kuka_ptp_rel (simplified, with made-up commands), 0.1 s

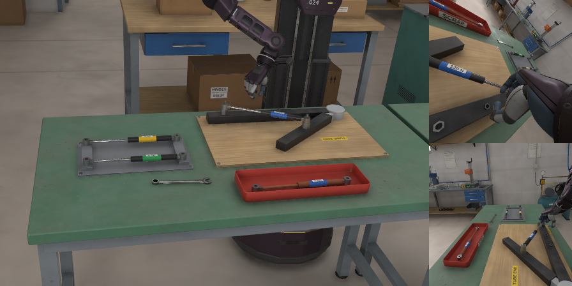R joints 77 58 -118 121 -153 80 -55, 420 -265 87, 0 0 -100, 74 -67 0, 12, tips 14 21 89, 15 54 91, 5 37 62, -8 34 55, -18 33 49. Torso joints 808. Base. Camera 2119 -576 843, -87 9 -48, 7 100 6

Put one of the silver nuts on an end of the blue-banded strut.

PTP_REL {A1 -0.41, A2 -0.09, A3 -0.09, A4 -0.37, A5 -0.09, A6 -0.02, A7 0.60}
GRIP(12.2)
SET_thumb({thumb_x 0.0, thumb_y -0.8, thumb_z 1.1})
SET_index({index_x -0.4, index_y 2.4, index_z 0.8})
SET_ring({ring_x -0.2, ring_y 0.0, ring_z 1.0})
